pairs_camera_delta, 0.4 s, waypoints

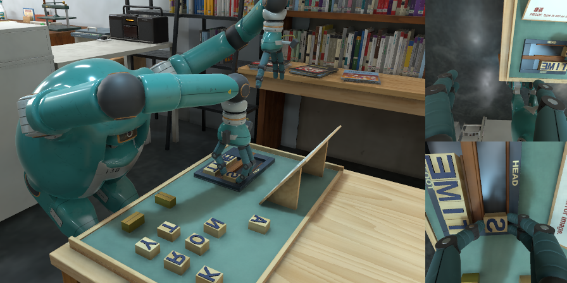R 54 86 988, -1 93 38, 83 21 -51, 36, tips 0 -27 145, 12 26 147, -12 26 147. L 181 -201 1172, -1 92 39, -55 32 -77, 126, tips 0 75 145, 12 -74 147, -12 -74 147. Base. Camera 1242, 1 -92 -39

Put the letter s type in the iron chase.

R: position x=+0 y=-8 z=-3 grip=+15 thumb thumb_x=+0 thumb_y=-10 thumb_z=+0 index index_x=+0 index_y=+10 index_z=+0 middle middle_x=+0 middle_y=+10 middle_z=+0 | L: position x=+0 y=+0 z=+0 | base forward=+0 left=+0 turn_left=+0.0
